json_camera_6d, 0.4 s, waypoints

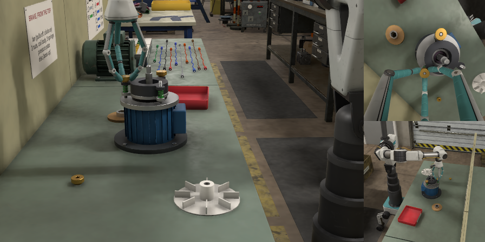R -151 -117 1222, 1 95 32, 38 30 -88, 21, tips 0 -17 199, 16 8 200, -13 9 199. Base. Camera 466, -1 -95 -32
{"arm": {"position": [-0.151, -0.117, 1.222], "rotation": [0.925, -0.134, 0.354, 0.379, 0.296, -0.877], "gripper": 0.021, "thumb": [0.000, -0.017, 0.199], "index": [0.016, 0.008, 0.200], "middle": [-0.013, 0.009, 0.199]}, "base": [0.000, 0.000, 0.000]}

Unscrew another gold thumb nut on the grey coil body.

{"arm": {"position": [-0.150, -0.117, 1.223], "rotation": [0.830, -0.192, 0.524, 0.558, 0.263, -0.787], "gripper": 0.007, "thumb": [0.000, 0.001, 0.193], "index": [-0.009, -0.007, 0.189], "middle": [0.011, -0.004, 0.189]}, "base": [0.000, 0.000, 0.000]}
